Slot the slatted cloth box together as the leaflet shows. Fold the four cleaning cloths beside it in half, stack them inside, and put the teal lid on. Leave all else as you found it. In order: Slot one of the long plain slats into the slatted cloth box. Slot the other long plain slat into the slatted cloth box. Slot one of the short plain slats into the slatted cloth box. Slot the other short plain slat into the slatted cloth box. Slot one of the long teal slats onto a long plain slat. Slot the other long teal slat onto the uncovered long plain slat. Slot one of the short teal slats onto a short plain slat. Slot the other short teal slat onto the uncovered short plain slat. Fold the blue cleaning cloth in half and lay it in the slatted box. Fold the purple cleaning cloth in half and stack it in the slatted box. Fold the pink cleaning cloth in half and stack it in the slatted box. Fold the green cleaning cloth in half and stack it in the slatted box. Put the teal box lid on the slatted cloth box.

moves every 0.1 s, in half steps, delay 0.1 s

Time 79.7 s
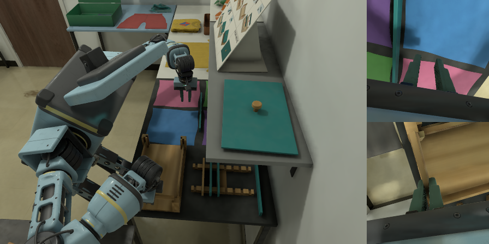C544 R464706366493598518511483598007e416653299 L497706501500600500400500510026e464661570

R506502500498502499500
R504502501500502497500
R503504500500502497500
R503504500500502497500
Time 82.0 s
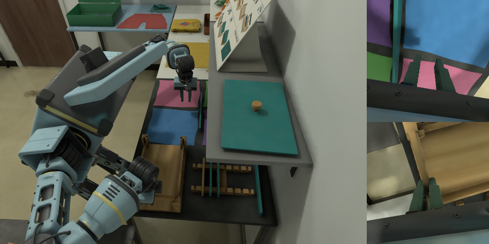C544 R464707366499598517510483598007e415654299 L497706501500600500400500510026e464661570

R500502500493500499500
R500502500492500501500
R500504500493500502500
R500504500494500500500
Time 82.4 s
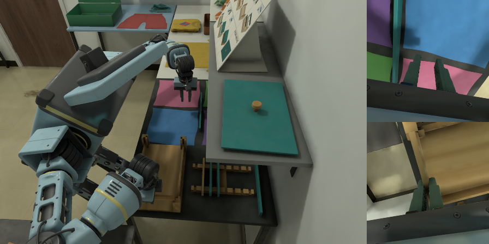C544 R464707366499599512510488599007e417653300 L497706502500600500400500510026e464661570

R500504500493500499500
R500504500492500501500
R500504500490500502500
R502504501492500501500
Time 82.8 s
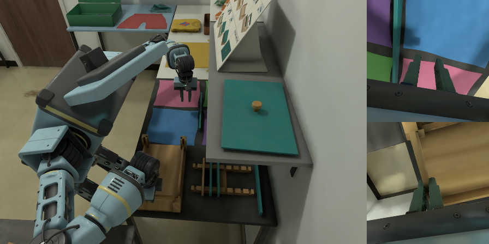C544 R464708366498600506510494599007e420653301 L497706502500600500400500510026e464661570

R500506503492500501500
R499504502494500500500
R500502500
hold
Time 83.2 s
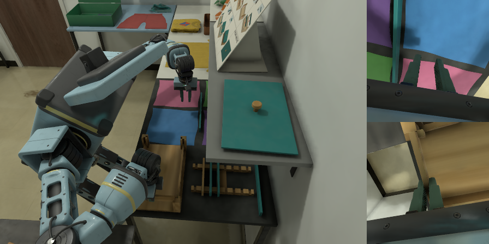C544 R464709366498600500510500600007e424652302 L497706501500600500400500510026e464661570

hold
hold
R500504500
R500510500
R500512500
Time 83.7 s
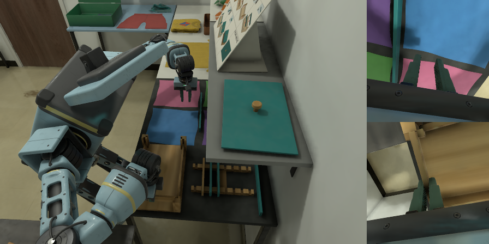C544 R464710366498600500510500600007e424652302 L497706501500600500400500510026e464661570

R500510500e500498500
R500510500e500498500
R499510502e503500503
R499512502
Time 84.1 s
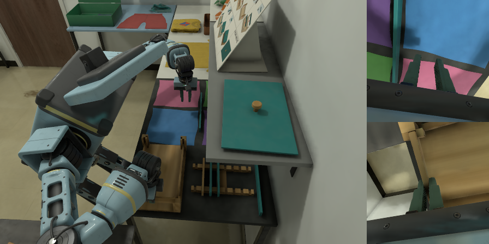C544 R464713366497600500510500600007e424653302 L497706501500600500400500510026e464661570

R502512501
R500512500
R500510500
R500510500
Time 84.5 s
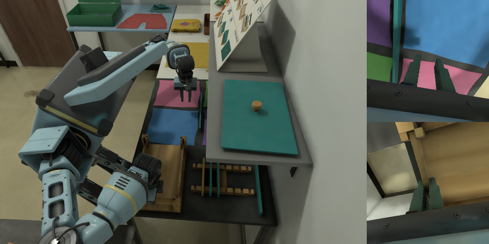C544 R464715366497600501510500600007e424653302 L497706501500600500400500510026e464661570

R500510500
R500510500
R500512500
R500512500
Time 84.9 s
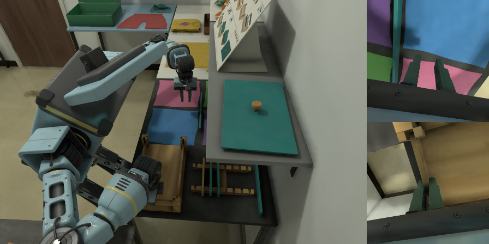C544 R464717366498600500510500600007e425654302 L497706501500600500400500510026e464661570

R500510500
R500510500
R500510500
R500510500
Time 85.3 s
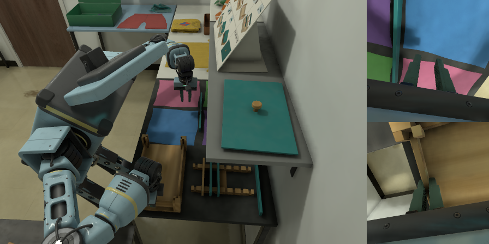C544 R464720366498600500510500600007e425656302 L497706501500600500400500510026e464661570

R502510501
R502508501
R500506500
R499506502
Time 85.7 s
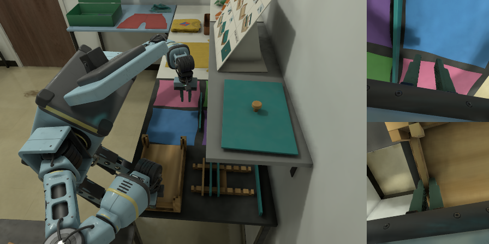C544 R464722366498600500510500600007e425656302 L497706501500600500400500510026e464661570

R499506502
R500508500
R500510500
R500500500500500500500
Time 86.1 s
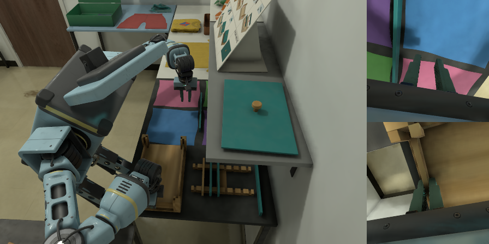C544 R464722366498600500510500600007e425657302 L497706502500600500400500510026e464661570

hold
hold
hold
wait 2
R499500502500502503513
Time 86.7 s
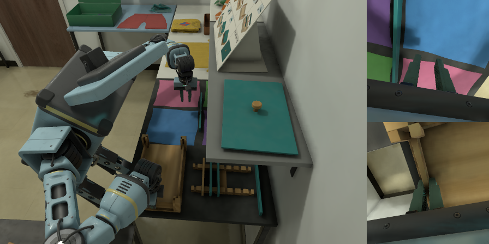C544 R464722366498600500510500600007e425657302 L497706501500600500400500510026e464661570

hold
hold
R500500500500500500500
hold
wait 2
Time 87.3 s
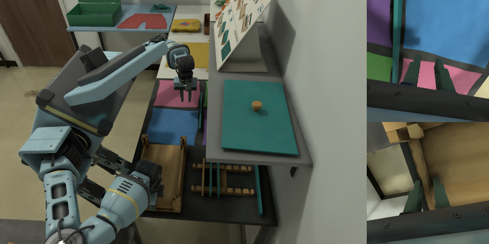C544 R464722367497600500510500599020e426657302 L497706501500600500400500510026e464661570

hold
R500494500
R500484500
R500474500500500497500
R501468498
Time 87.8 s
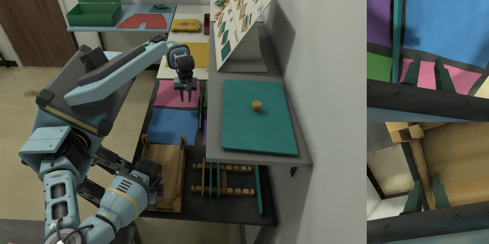C544 R464720367498600500510500599020e425656302 L497706501500600500400500510026e464661570

R504462501500496497500
R508456507500492497500
R511454515498484499500
R517458520500478500500
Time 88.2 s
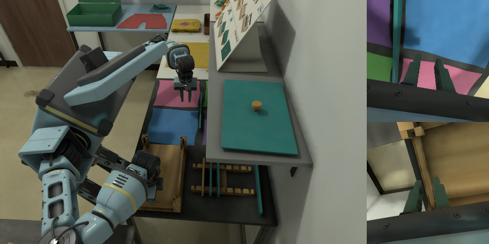C544 R465711368500600500506500600020e425653302 L497706501500600500400500510026e464661570

R520470520500472500500
R521482521500470500500e530480518
R521492521500470500500
R523500520500470500500
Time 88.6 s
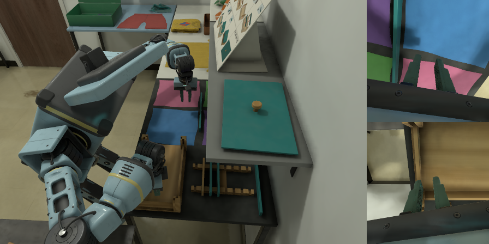C544 R470705372500600500484500599020e431649306 L497706501500600500400500510026e464661570

R523504520502468501500
R524502518500468500500
R523502520500468500500
R523502520500468500500
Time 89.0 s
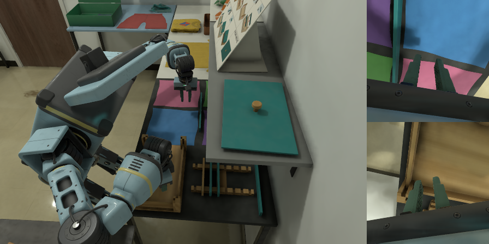C544 R475705376500600500461500592020e437648309 L497706501500600500400500510026e464661570

R523502520500468500500
R523502520500470500500
R521502518500470500500e522496517
R521502518500468500500e523492520
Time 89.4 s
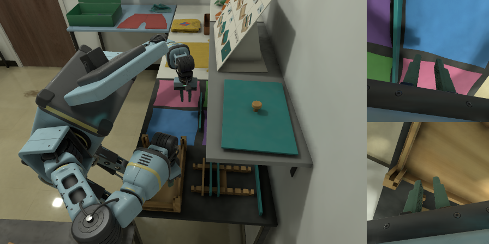C544 R480706381500600500440500580020e443649313 L497706501500600500400500510026e464661570

R524502518500468500500
R524504518501468498500
R523504520501468498500
R521502521500468500500
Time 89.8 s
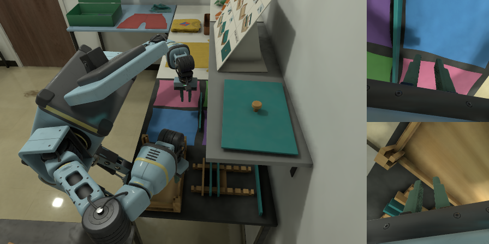C544 R485707385500600500422500563020e448648317 L497706501500600500400500510026e464661570

R523502520500470500500
R523502520500470500500
R521502518500468500500
R524504518500468500500
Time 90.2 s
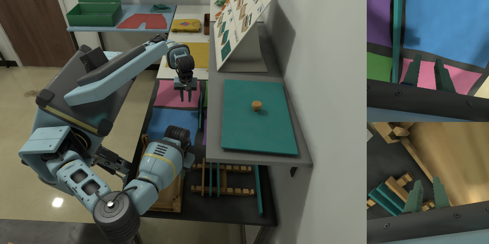C544 R490707389500600500409500542020e453649322 L497706501500600500400500510026e464661570

R533510520500472500500
R538518523500474500500e526504528
R541522523500476500500
R543520521500478500500
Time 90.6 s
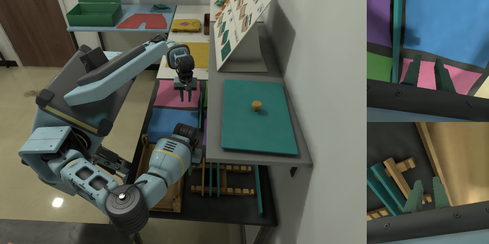C544 R497710394500600500402500521020e458650327 L497706501500600500400500510026e464661570

R545516515501484498500
R547512510501490498500
R546510505
R541506501500498500500
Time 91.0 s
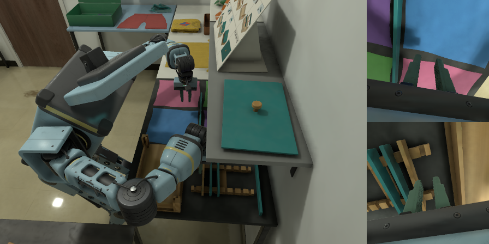C544 R507713397500600500401500511020e463653334 L497706501500600500400500510026e464661570

R531504501
R520504501
R510502501
R503500500
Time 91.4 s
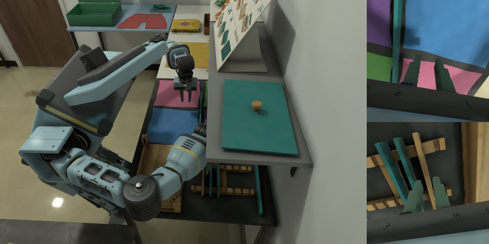C544 R514714397500600500401500510020e466655337 L497706501500600500400500510026e464661570

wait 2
R498508499
R498514499e500498500
R498518499
R500518500
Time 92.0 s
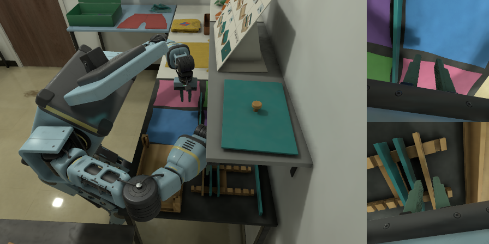C544 R514716396500600500401500510020e466655337 L497706501500600500400500510026e464661570

R500522500
R500522500
R500522500
R500520500
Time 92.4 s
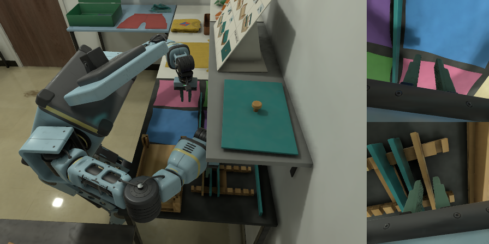C544 R513720396500600500401500510020e466657337 L497706501500600500400500510026e464661570

R500512500
hold
hold
R500500500501500498480
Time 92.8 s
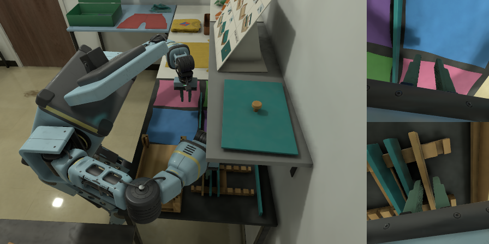C544 R513723396500600500401500510020e466658338 L497706501500600500400500510026e464661570

hold
hold
hold
hold
